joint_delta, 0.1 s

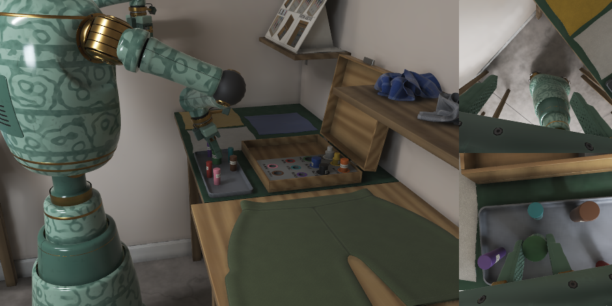R joints 65 42 -97 110 66 -92 131, 433 -209 44, 31 -15 -94, -42 -91 1, 32. L joints 100 48 -82 95 139 -127 92, 492 269 339, 0 0 -100, 0 -100 0, 110. Torso joints 384. Base. Camera -556 -1243 630, 66 65 -38, 70 -72 -1

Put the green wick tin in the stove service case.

R509506504514514487504498 B500500500
